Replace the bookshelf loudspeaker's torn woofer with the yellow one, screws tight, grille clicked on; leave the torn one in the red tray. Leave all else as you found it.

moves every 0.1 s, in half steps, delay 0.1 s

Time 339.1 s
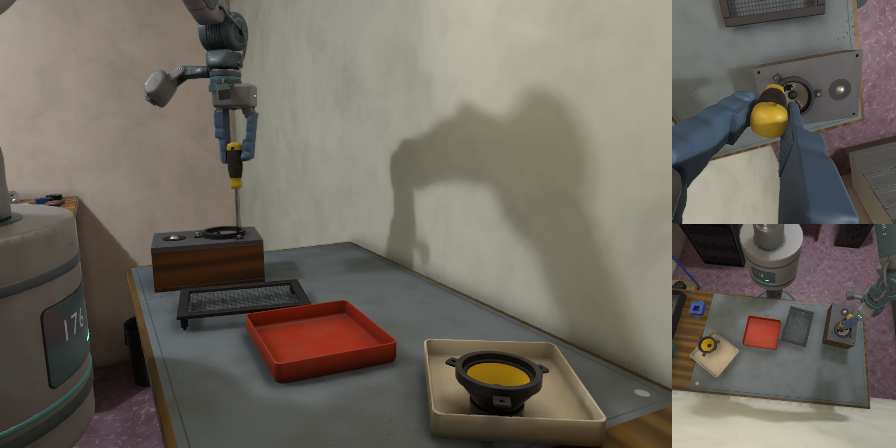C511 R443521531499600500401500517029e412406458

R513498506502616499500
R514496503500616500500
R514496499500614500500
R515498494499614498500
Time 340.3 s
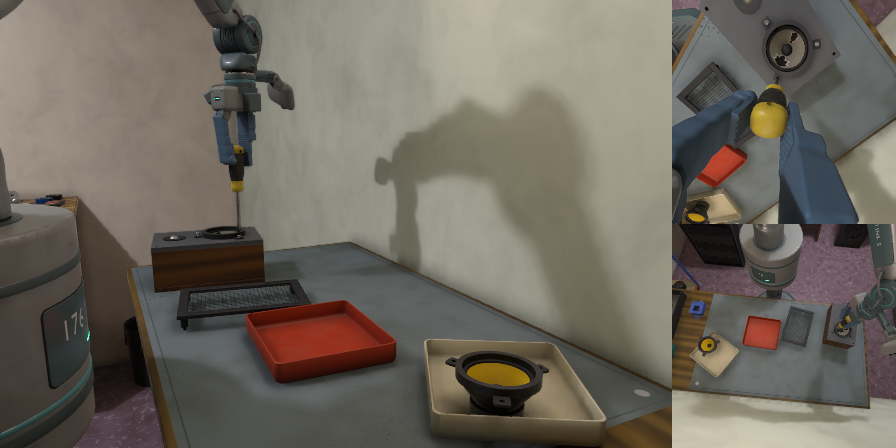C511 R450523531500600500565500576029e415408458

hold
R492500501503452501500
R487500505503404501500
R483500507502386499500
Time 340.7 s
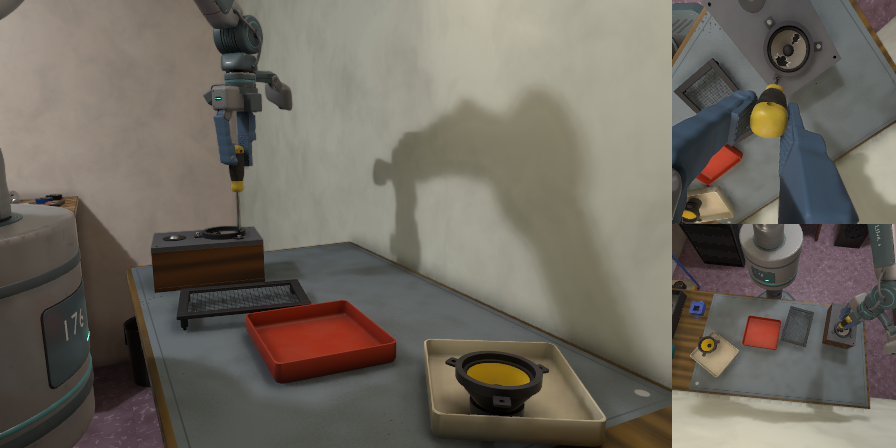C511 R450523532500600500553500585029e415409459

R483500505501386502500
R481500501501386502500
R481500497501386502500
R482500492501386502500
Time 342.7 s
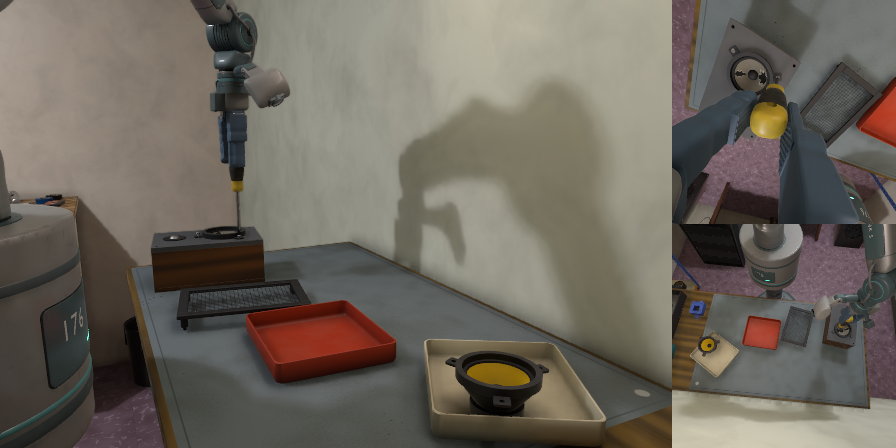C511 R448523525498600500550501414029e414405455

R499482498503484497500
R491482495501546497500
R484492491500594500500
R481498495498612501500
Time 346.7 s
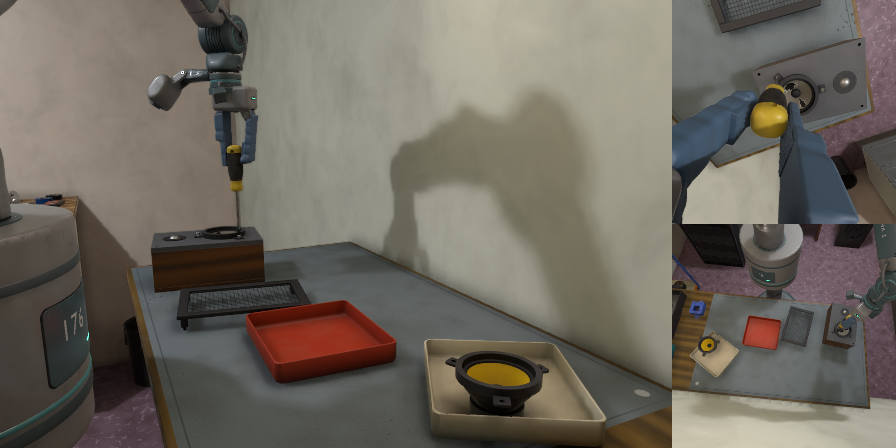C511 R443522531500600501402500518029e411407458

R496500480500386500500
R501500480500386500500
R505500481498386501500
R508500482499386498500
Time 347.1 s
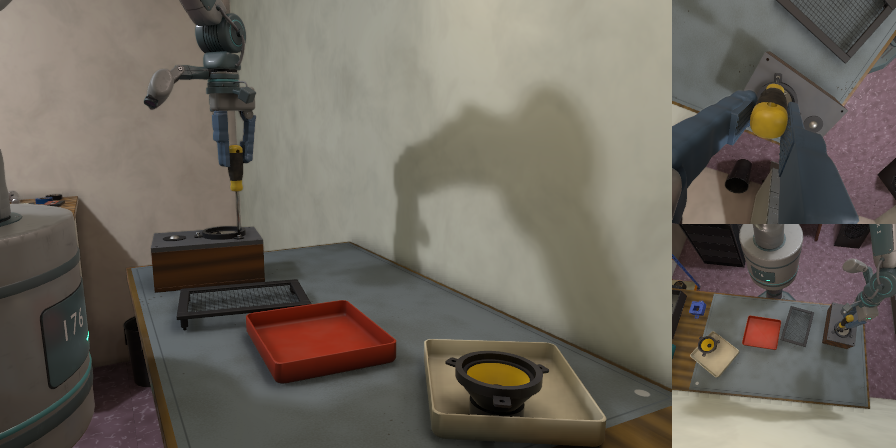C511 R443522528499600501423500436029e411405455

R511500485499386498500
R512500487499386498500
R514500492501388497500
R515500494501388497500
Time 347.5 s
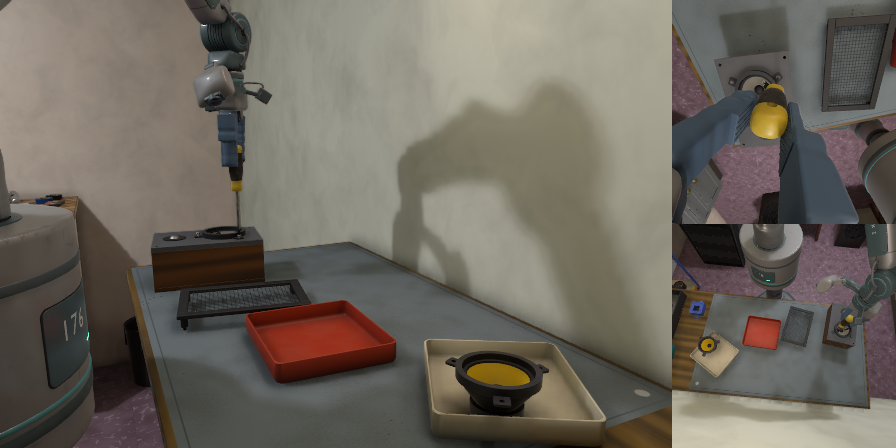C511 R445522525498600500499500400029e413404454

R516500498501386497500
R513498501503394497500
R507490502503434497500
R499482498501486497500
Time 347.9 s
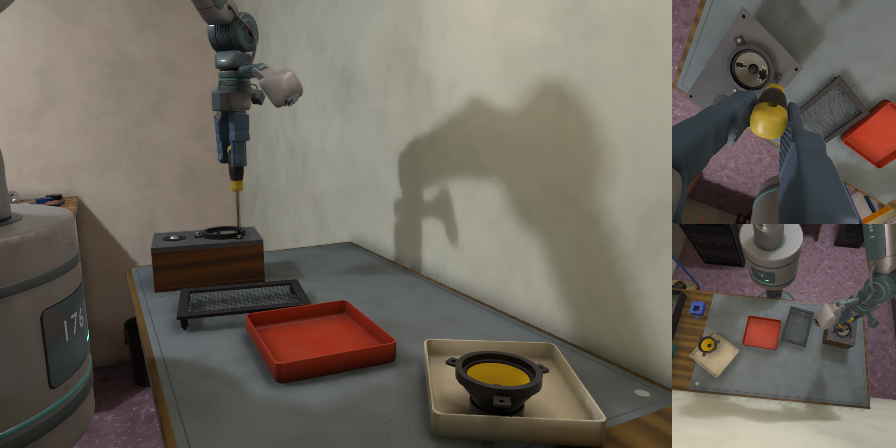C511 R449522525499600499574501433029e414405455

R490482496502546499500
R484492491500594500500
R481498495498612501500
R481498501498614501500
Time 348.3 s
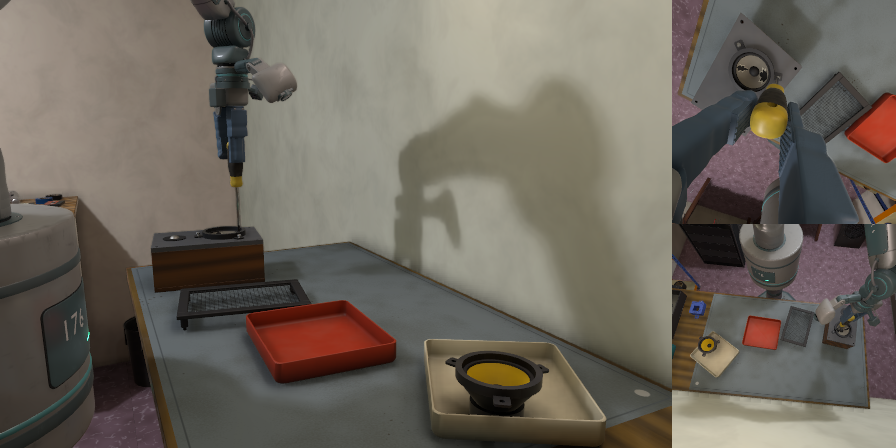C511 R447520525500600501553501415029e413404453

R483498505498614501500
R485498506499614503500
R488498509499616503500
R489496511499616503500
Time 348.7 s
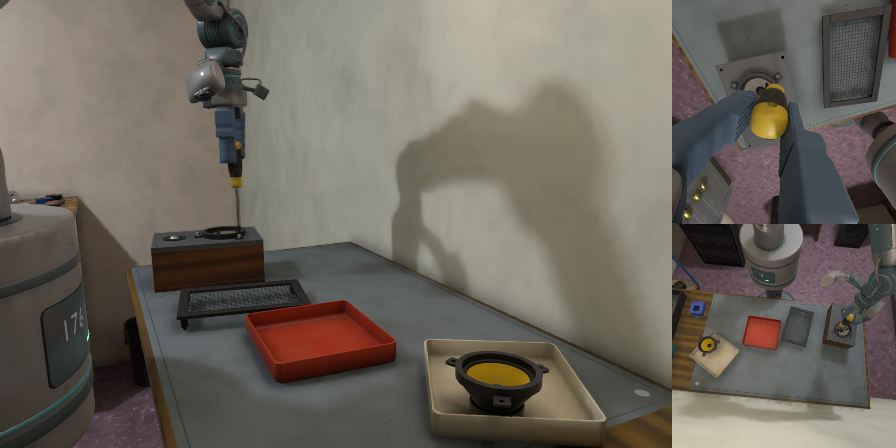C511 R444521526500600500469500405029e411404454

R493496514500614500500
R495498515500614500500
R499498513500614500500
R505498513500616500500
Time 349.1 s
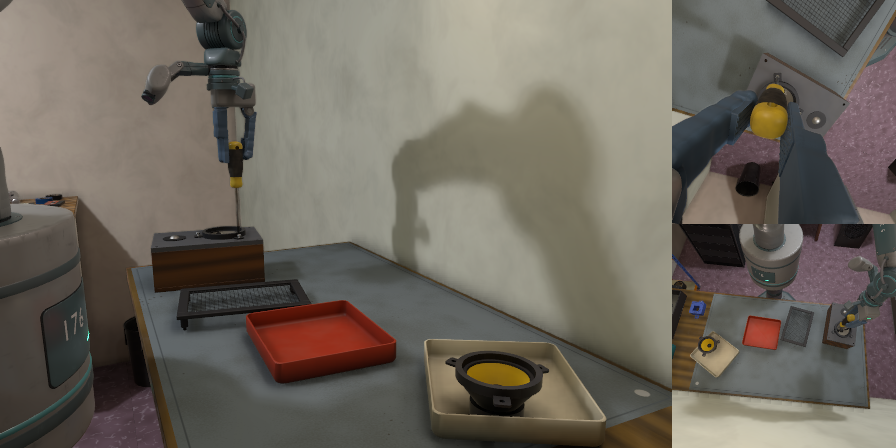C511 R443521529499600500412499453029e411405456

R509496512500616500500
R510496509500614500500
R511498506500614500500
R514498503500616500500
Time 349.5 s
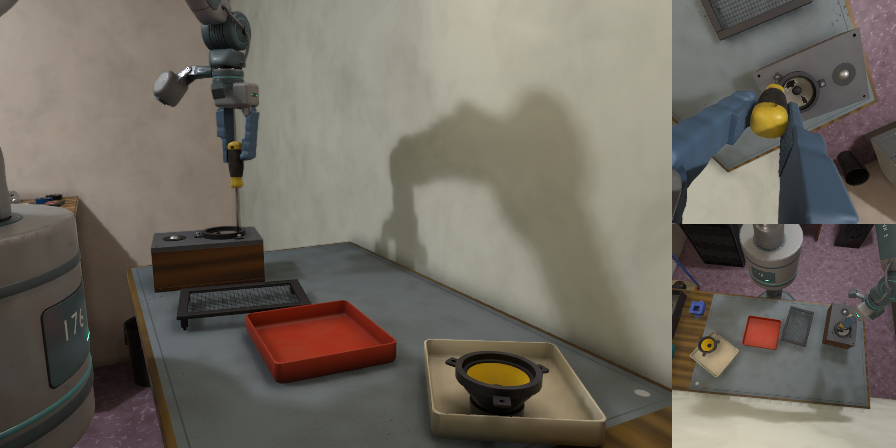C511 R444521532499600500412499548029e412407458

R515496500500616500500
R516496496499614498500
R514498492499614498500
R513498489499614498500
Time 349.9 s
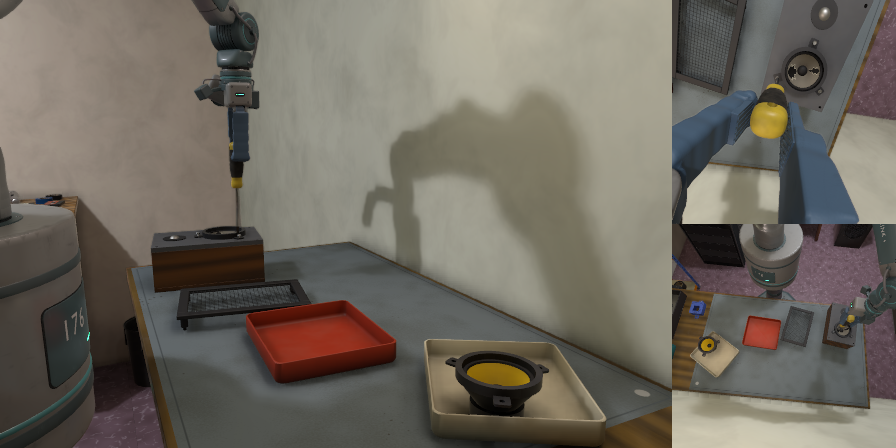C511 R448521533499600500481500598029e414408459

R509498486499616498500
R507498484499606498500
R503502490499558498500
R499506498500508500500
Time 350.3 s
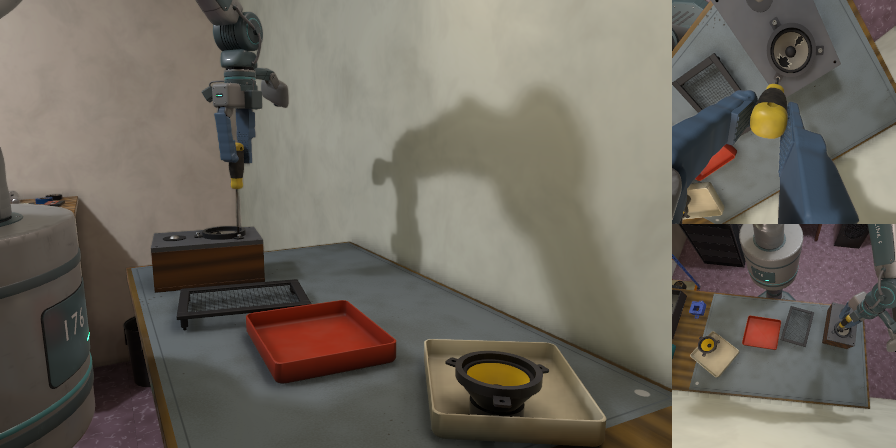C511 R451521531499600500562500579029e415408457

R497506499
hold
hold
R493500503500452500500
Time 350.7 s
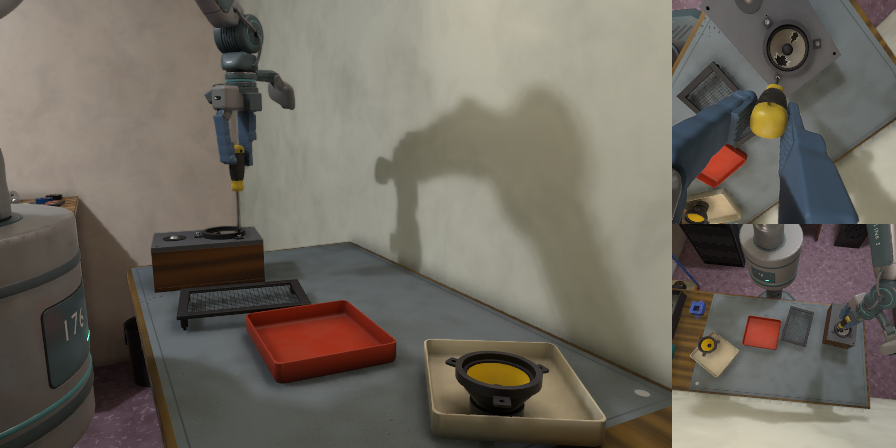C511 R451522531500600500565500576029e415408458

R487500510500404500500
R482500509500386500500
R481500506501386502500
R481500501501386502500
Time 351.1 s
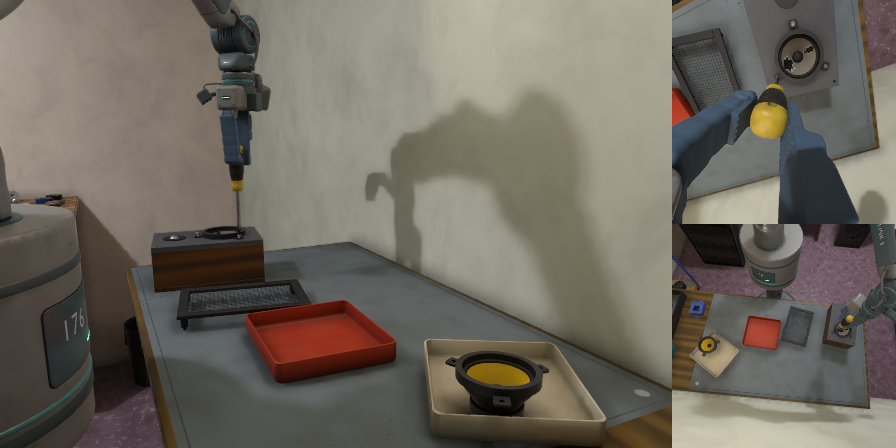C511 R449522532500600500524500597029e414409459

R480500497501386502500
R480500493501386502500
R481500490499386503500
R484500487499386503500
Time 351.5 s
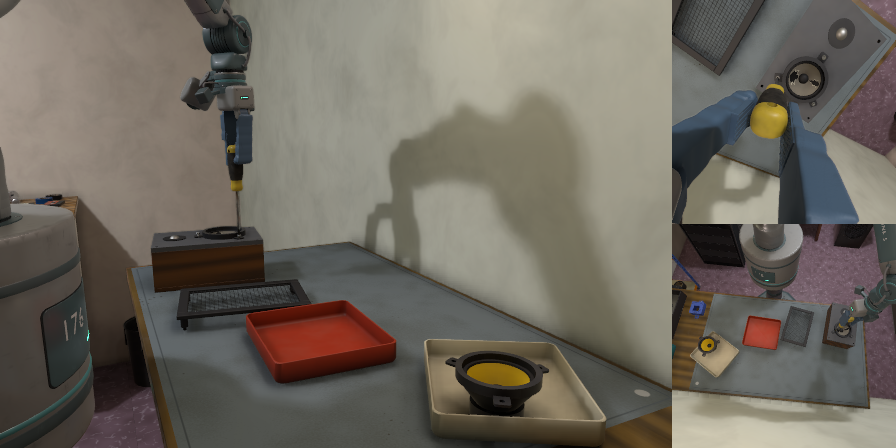C511 R445522533501600501433500574029e412408459

R487500484499384503500
R491498482499384503500
R493498481498386501500
R496498480500388500500
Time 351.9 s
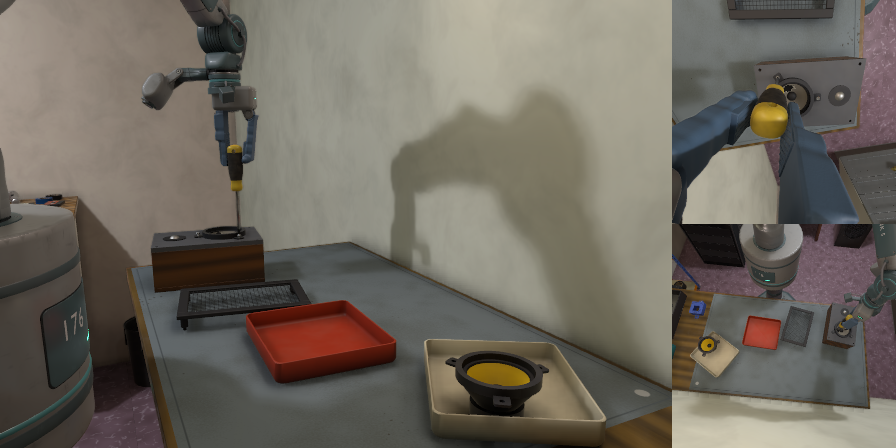C511 R443522530500600501400500496029e411406457

R501498480500388500500
R505498481498386501500
R507498484497386499500
R509498486499386498500
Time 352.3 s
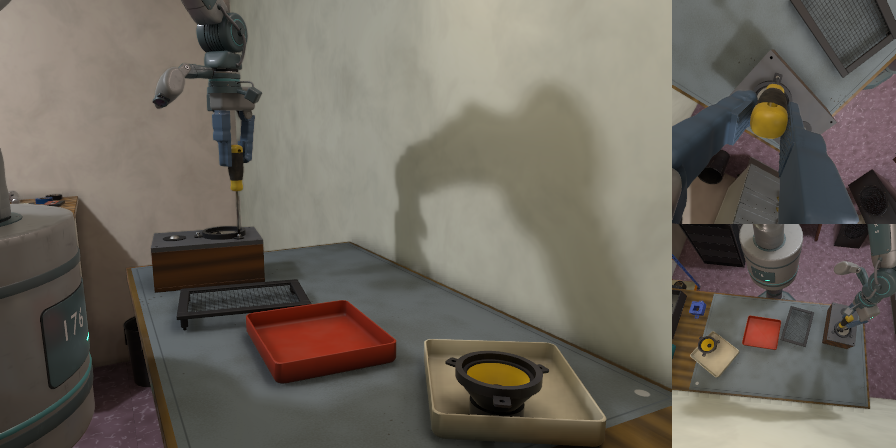C511 R443522527499600501438500421029e412404455

R510498487501386497500
R514498492501388497500
R516498496501388497500
R515498500501386497500
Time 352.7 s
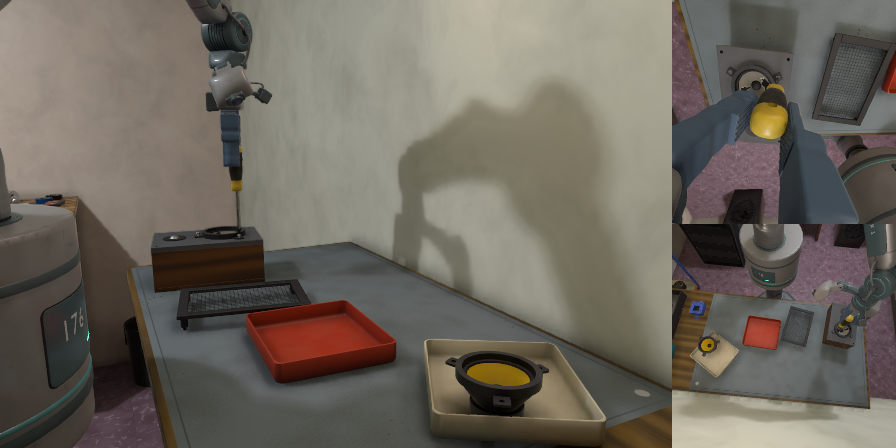C511 R446522525499600500520501402029e413404454

R513498501503394497500
R504490500503436497500
R497482499503486497500
R490482496501546497500
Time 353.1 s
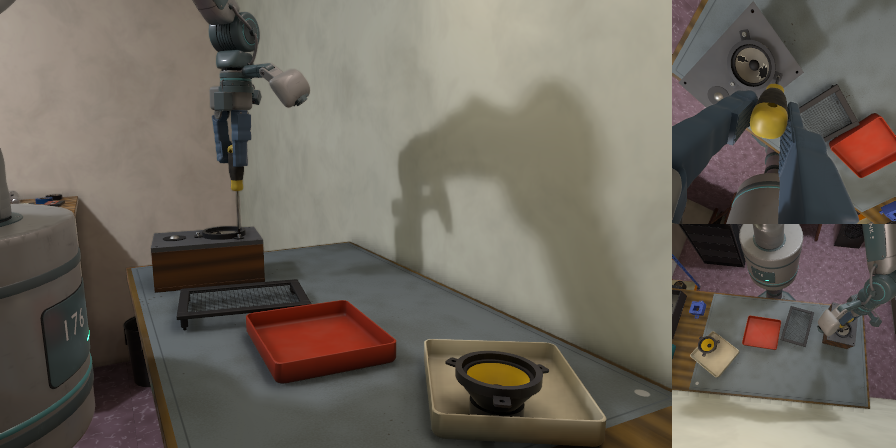C511 R449522525499600500579501439029e414405455

R484492493500594500500
R483498496498612501500
R483498500498614501500
R482498503499614503500
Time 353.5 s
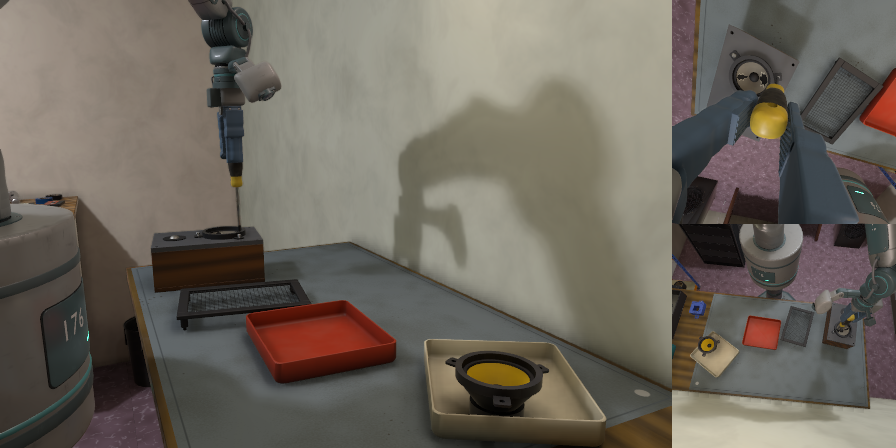C511 R446520525500600500533500406029e412403453

R483496507499614503500
R487496510498614501500
R490498513498614501500
R493498514500614500500
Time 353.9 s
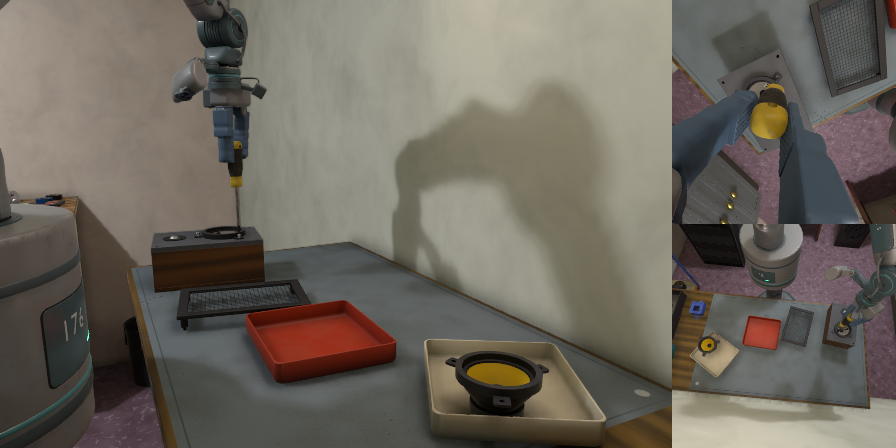C511 R443520527500600499449499414029e411404455

R496498512500616500500
R501496513500616500500
R505496513501614502500
R506498510502614499500
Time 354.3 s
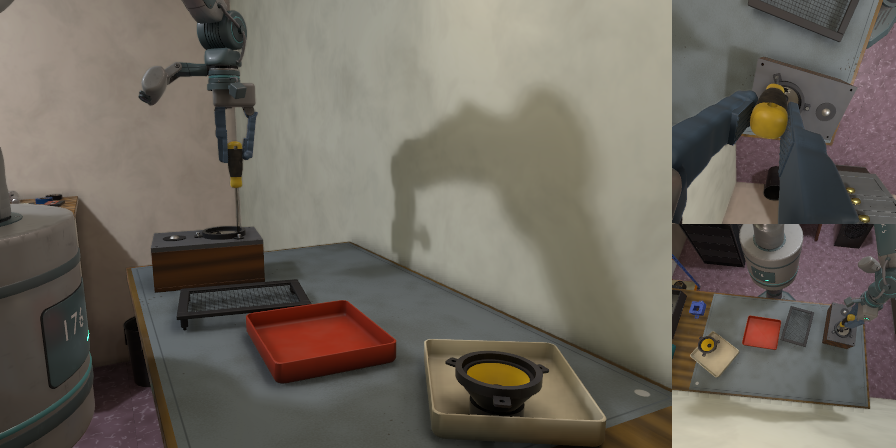C511 R443520530499600499401499484029e411406457

R510498509502616499500
R511498506500616500500
R514498503500614500500
R515496500499614498500
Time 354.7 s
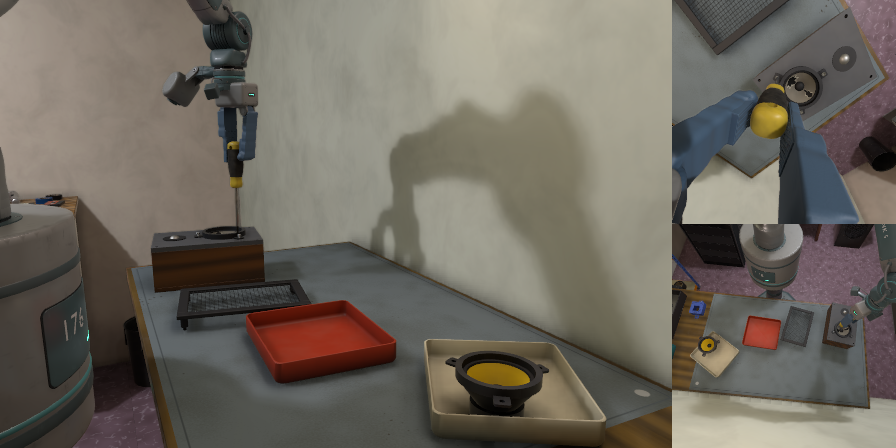C511 R445521533499600500418499558029e413407458

R514496497499616498500
R512498493499616498500
R513498489500614500500
R511496485500614500500
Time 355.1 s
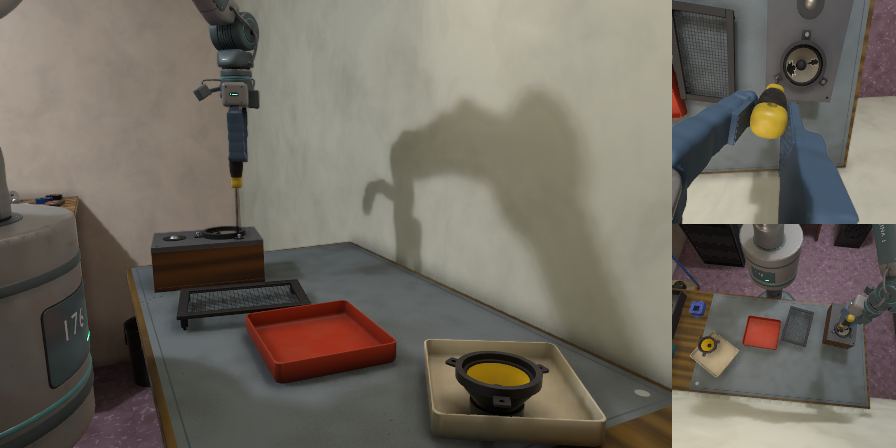C511 R449521533499600500504500600029e414408459

R509498484499606498500
R503504490499558498500
R497508499499508498500
hold
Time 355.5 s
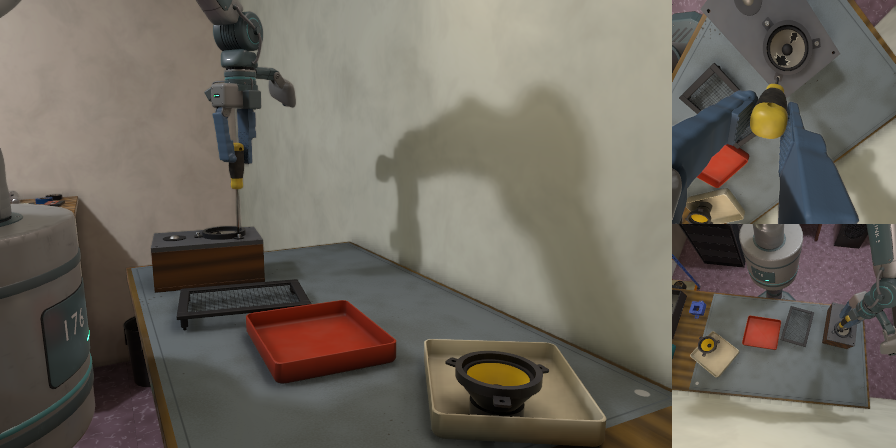C511 R451522530500600501567500574029e415407457

hold
hold
R494500502501452502500
R488500509501404502500
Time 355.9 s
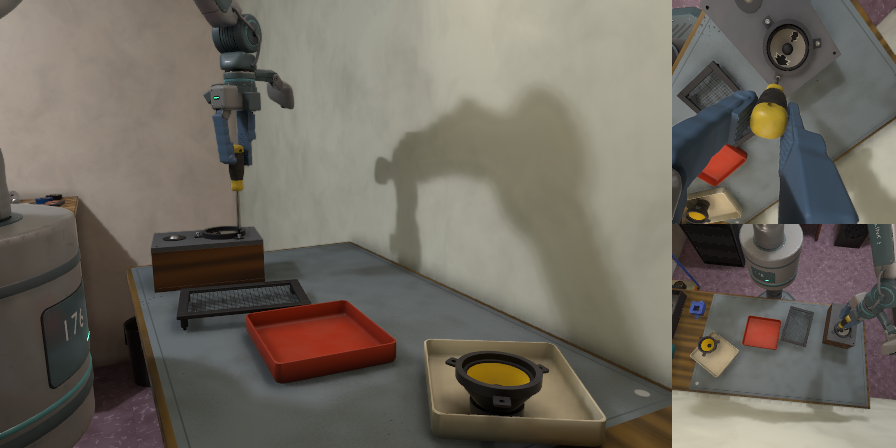C511 R451522531501600500565500576029e415408458

R484500509501386502500
R481500506501386502500
R481500501501386502500
R480500497501386502500
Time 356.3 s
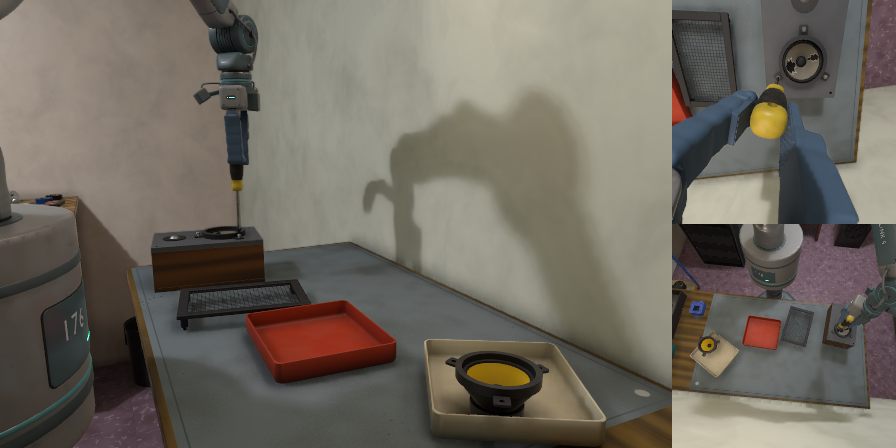C511 R448522533501600500491500600029e414408459

R480500493499386503500
R483500490499386503500
R486500486499386503500
R487500484499386503500
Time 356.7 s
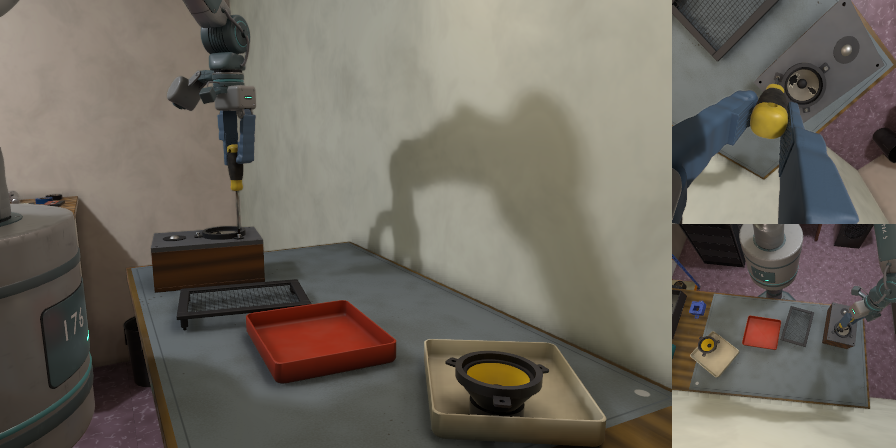C511 R445522533501600501418500558029e412407458

R489500483498386501500
R493500481498386501500
R496500480498386501500
R500500478498386501500
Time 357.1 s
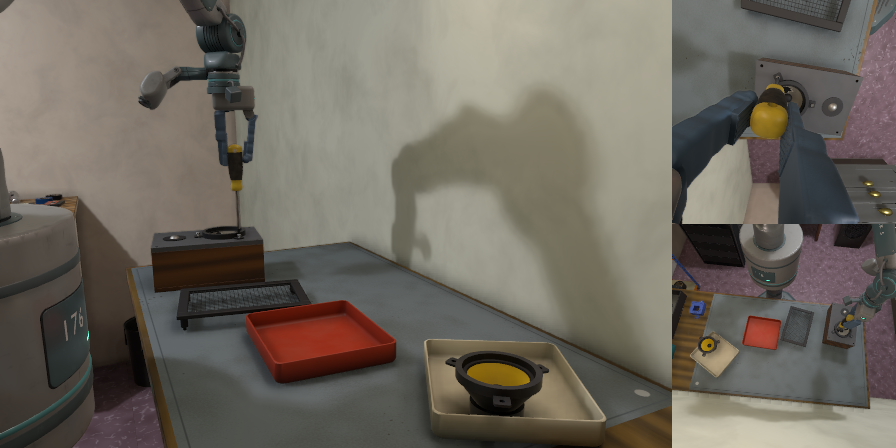C511 R443522530500600501403500475029e411405456

R505500479500386500500
R508500482499386498500
R509500486499386498500
R513500489499386498500
